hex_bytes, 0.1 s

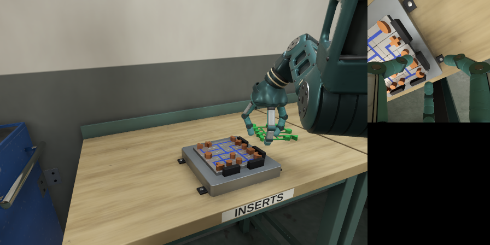R 230 261 560, 0 100 0, 77 0 -64, 64, tips 0 -41 153, 34 20 152, -35 20 153. Base. Camera 366, -2 36 93, 100 5 0

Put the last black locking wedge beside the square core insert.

7FB7F56C27F17F38556B08007BD80B83982A8007CC82780B800800800
